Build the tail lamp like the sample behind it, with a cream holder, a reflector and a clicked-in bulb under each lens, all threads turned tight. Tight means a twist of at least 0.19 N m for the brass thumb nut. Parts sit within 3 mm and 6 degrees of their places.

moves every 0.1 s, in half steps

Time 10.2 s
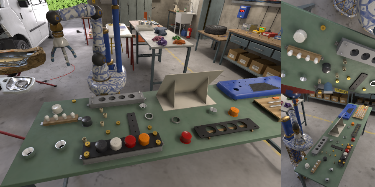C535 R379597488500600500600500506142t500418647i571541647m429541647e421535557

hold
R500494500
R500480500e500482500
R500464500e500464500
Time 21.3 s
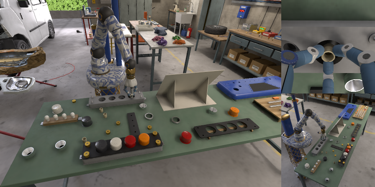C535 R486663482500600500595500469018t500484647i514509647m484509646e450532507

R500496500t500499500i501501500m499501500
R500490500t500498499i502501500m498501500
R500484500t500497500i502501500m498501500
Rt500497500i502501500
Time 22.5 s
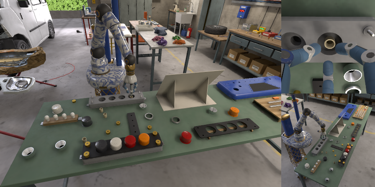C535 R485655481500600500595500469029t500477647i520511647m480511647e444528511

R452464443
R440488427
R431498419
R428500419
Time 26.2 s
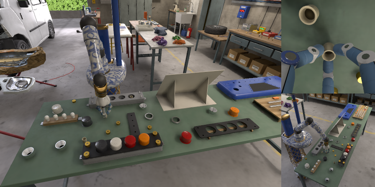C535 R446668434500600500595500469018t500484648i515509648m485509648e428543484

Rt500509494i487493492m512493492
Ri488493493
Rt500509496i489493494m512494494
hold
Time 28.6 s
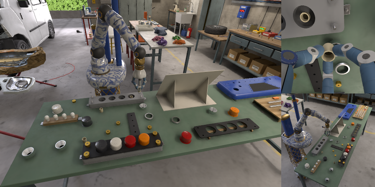C535 R503642475499600500590500457016t500484646i514508647m486508646e450531511

R572502550500504500500
R548510534
R525520517
R508514506
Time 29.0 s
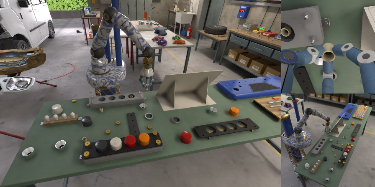C535 R514644482499600500589501455016t500484646i514508647m486508646e456533512

R501506501
R500500500500500497500
hold
hold
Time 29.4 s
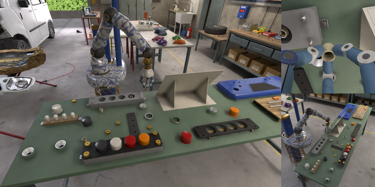C535 R515645482500600500589500455016t500484646i514508647m486508646e456534512

B500499500
B501493502
B504482506
B507469511
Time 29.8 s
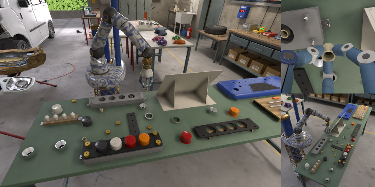C535 R513645483500600500590500455016t500484646i514508647m486508646e454534512

B510457515
B512448518
B514442521
B515439522
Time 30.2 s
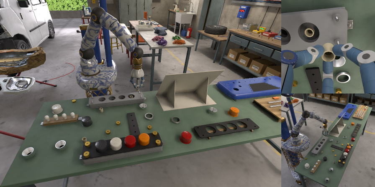C535 R495645481500600500592500460016t500484646i514508647m486508646e435534507

Ri489492493 B515438522
B513440520
B512446519
B511454516
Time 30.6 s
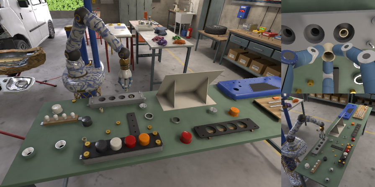C535 R475645479500600500594500466016t500484646i514508646m486508646e414534501

B508464513
B505476508
B502489504
hold
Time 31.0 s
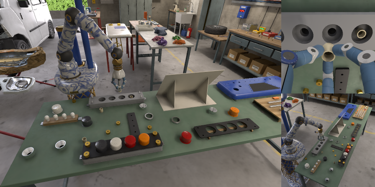C535 R466645477500600500595500468016t500484646i514508646m486508646e404534498

hold
hold
hold
hold
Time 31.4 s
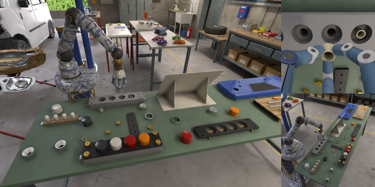C535 R467645477500600500595500468016t500484646i514508646m486508646e405534498

hold
R506514503
R510530507
R510540507
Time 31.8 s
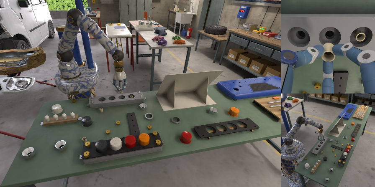C535 R468649478500600500595500468016t500484646i514508646m486508646e407535497

R506544503
R501544501
R501544501
R500538500
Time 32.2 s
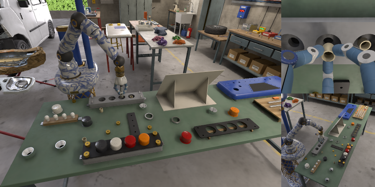C535 R469659478500600500595500468016t500484646i514508646m486508646e411539495

R500532500
R500526500
R500518500
R499510499
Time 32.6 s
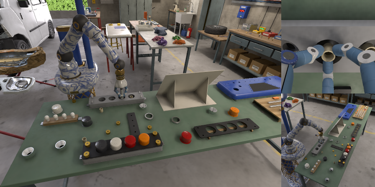C535 R469664478500600500595500468016t500484646i514508646m486508646e414542494

hold
hold
Ri489494494m511494495
R500498500t500507497i492495496m508496496
R500496500t500502499i497498499m503498499
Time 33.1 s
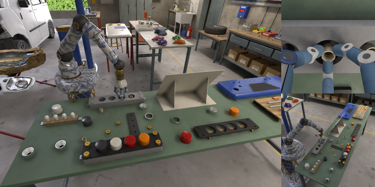C535 R469664478500600500595500468016t500484646i514508646m486508647e414542494

R500494500t500499500i501500500m499500500
Rt500499500m499501500
R500496500t500498500i501501500m499501500
R500490500t500498500i502501500m498501500
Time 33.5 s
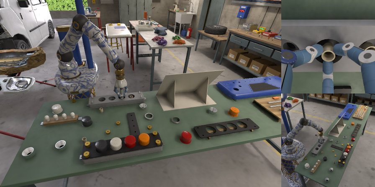C535 R469663478500600500595500468020t500482647i516509647m484509647e414542494

R499484501t500497500
R499488501
R500494500i501501500m499501500
hold
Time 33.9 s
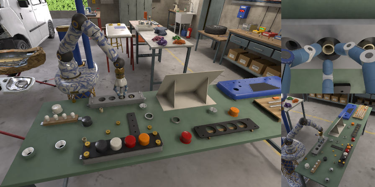C535 R469661478500600500595500468025t500479647i518510647m482510647e413541495

hold
R500482500
R499464496t500498500i502501500m498501500
R490450482500502500500t500494500i505503500m495503500
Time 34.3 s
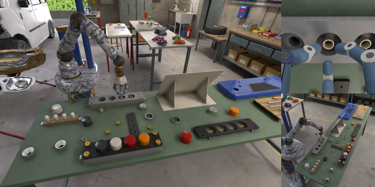C535 R468656477500600500595500468027t500478647i519511647m481511647e411539495

R482448459500506500500
R468466430500512500500
R460488408500516500500
R455498398500516500500
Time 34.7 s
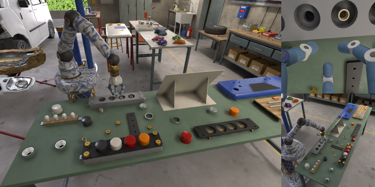C535 R461650462501600500592499460037t500473647i523513647m477513647e405536492

R454500396501516501500
R453500395499516501500
R454500396499518501500
R453500398500518500500
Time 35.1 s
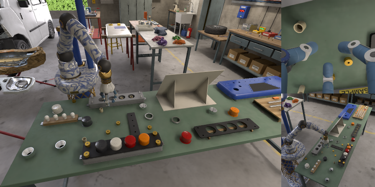C535 R452650440500600500586500449037t500473647i523513647m477513647e401539483

R453500398500516500500
R454500396499516501500
R455500398497516500500
R454500396497516500500
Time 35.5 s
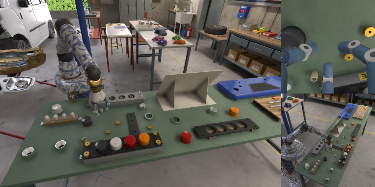C535 R442650418500600500579500439037t500473647i523513647m477513647e398544473

R454500396500516500500
R455500398500516500500
R455500401497518500500
R458500406497518500500
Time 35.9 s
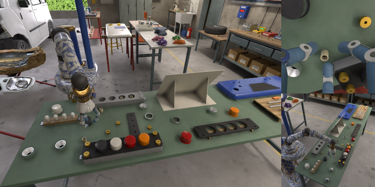C535 R432650396500600500571500429037t500473647i523513647m477513647e395554462

R462502416500516500500
R474512439
R486520466497504500500
R494514486
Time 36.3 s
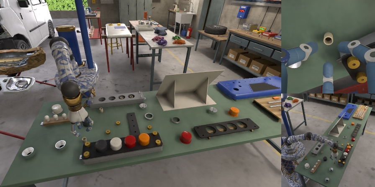C535 R427653385500600500566500425037t500473647i523513647m477513647e393564455

hold
hold
hold
hold
hold
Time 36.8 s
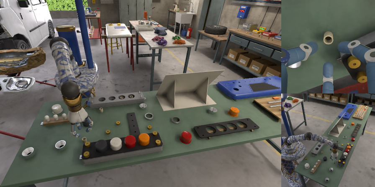C535 R427653385500600500566500425037t500473647i523513647m477513647e393564455

R500512500
R500526500
R501538499
R501546496
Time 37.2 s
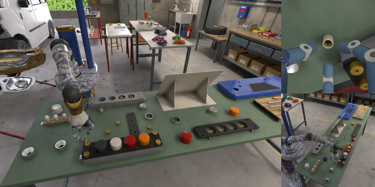C535 R427659385500600500566500425037t500473647i523513647m477513647e394567454

R500544497
R499538499
R500530500
R500524500
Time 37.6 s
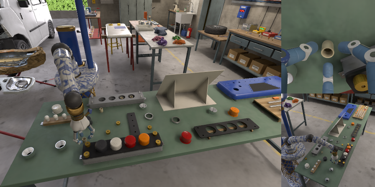C535 R427667384500600500566500425037t500473647i523513647m477513647e395571452

R500514500
R500504500
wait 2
Rt500506500i495497500m505497500
hold
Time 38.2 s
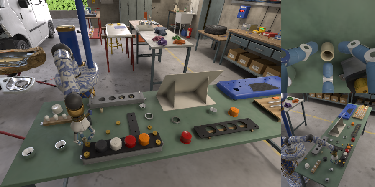C535 R427668384500600500566500425035t500475647i522513647m478513647e395572451

R500500500t500506500i495497500m505497500
Rt500506500i495497500m506497500
Rt500506500i495497500m505497500
Rt500506500i495497500m506497500
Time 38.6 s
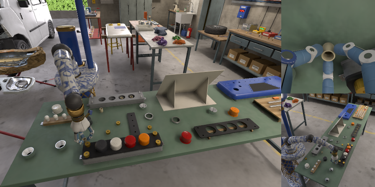C535 R427668384500600500566500425019t500483647i516509647m484509647e395572451

Rt500501499m502499499
Rt500504498i495497497m506497497
Rt500507496i490495494m510494494
Rt500510495i488493493m512493493
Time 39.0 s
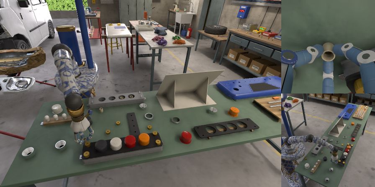C535 R427668384500600500566500425017t500484647i515508647m486508647e395572451

hold
Rt500509496i489494494
hold
hold
R500482500
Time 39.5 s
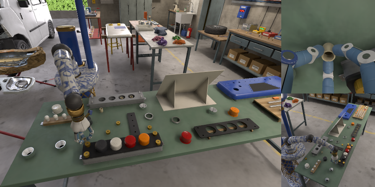C535 R427668384500600500566500425016t500484646i514508647m486508647e395572451

R500462503
R503438511
R505424525500498500500
R512434550501492501500
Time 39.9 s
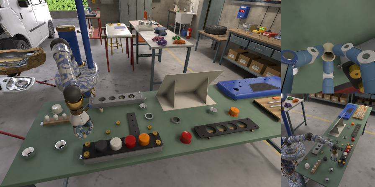C535 R428657387500600499567499425016t500484646i514508647m486508647e394564455

R516458571501486501500
R522480588503484500500
R526494598501482499500
R528500605500482500500
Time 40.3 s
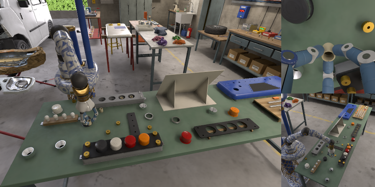C535 R433651404500600500575499433016t500484646i514508647m486508647e394550465

R528500608501482501500
R526498606503482500500
R528498605503482500500
R528500605501482501500
